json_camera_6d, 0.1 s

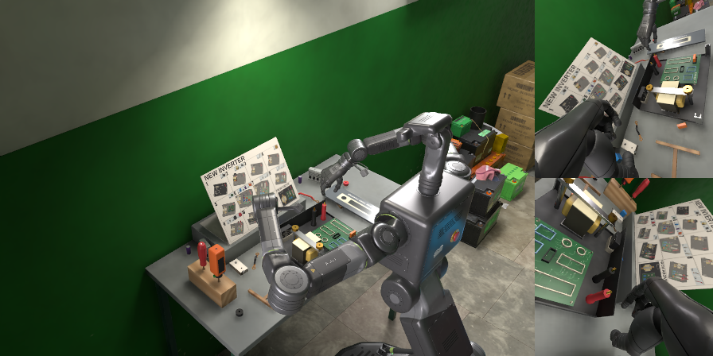R 263 58 2089, -3 68 73, -93 25 -27, 23, tips 15 20 124, 15 73 126, 6 44 74, -10 40 66, -22 39 60. L 11 180 1667, 1 82 57, -1 57 -82, 27, tips 16 -18 107, 16 -76 107, 6 -43 74, -10 -40 66, -21 -39 60. Base. Camera 1375, -1 -82 -57
{"right": {"position": [0.263, 0.058, 2.089], "rotation": [0.369, 0.688, -0.625, -0.929, 0.253, -0.270], "gripper": 0.023, "thumb": [0.015, 0.020, 0.124], "index": [0.015, 0.073, 0.126], "middle": [0.006, 0.044, 0.074], "ring": [-0.010, 0.040, 0.066], "little": [-0.022, 0.039, 0.060]}, "left": {"position": [0.011, 0.180, 1.667], "rotation": [1.000, -0.003, -0.015, -0.011, 0.575, -0.818], "gripper": 0.027, "thumb": [0.016, -0.018, 0.107], "index": [0.016, -0.076, 0.107], "middle": [0.006, -0.043, 0.074], "ring": [-0.010, -0.040, 0.066], "little": [-0.021, -0.039, 0.060]}, "base": [0.000, 0.000, 0.000]}

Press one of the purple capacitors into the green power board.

{"right": {"position": [0.240, 0.037, 2.134], "rotation": [0.275, 0.748, -0.604, -0.961, 0.195, -0.196], "gripper": 0.023, "thumb": [0.015, 0.020, 0.124], "index": [0.015, 0.073, 0.126], "middle": [0.006, 0.044, 0.074], "ring": [-0.010, 0.040, 0.066], "little": [-0.021, 0.039, 0.059]}, "left": {"position": [0.011, 0.179, 1.667], "rotation": [1.000, -0.003, -0.015, -0.011, 0.575, -0.818], "gripper": 0.027, "thumb": [0.016, -0.018, 0.107], "index": [0.017, -0.077, 0.107], "middle": [0.006, -0.044, 0.073], "ring": [-0.010, -0.040, 0.066], "little": [-0.021, -0.039, 0.060]}, "base": [0.000, 0.000, -0.001]}
